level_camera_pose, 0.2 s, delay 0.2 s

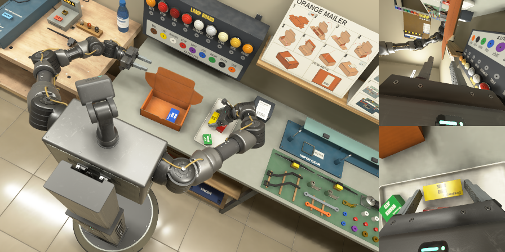R 396 1343 764, -50 84 22, 44 3 90, 104. L -9 1118 908, 93 0 -36, 36 -1 93, 40. Base. Camera 1369, 16 88 46, 98 -18 0
R599836441450584522544503590104 L498779477593500464536499593040 B500500500

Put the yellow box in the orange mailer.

R599836441450584522544503590097
